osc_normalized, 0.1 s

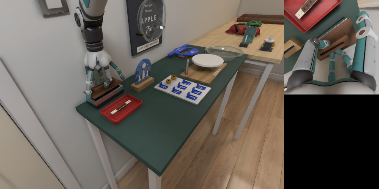R 767 65 79, 4 2 -100, 94 32 4, 21, tips 0 -19 146, 92 -30 144, 9 16 145, -9 16 145, -89 -29 145. Camera 205 201 398, 71 -41 -57, -53 -84 -5

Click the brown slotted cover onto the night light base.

[0.002, -0.001, -0.003, 0.000, 0.000, 0.000, 0.92, 0.000, 0.000, 0.000, -0.006, 0.001, 0.002, 0.000, 0.000, 0.000, -0.006, -0.001, 0.000, 0.000, 0.000, 0.000]
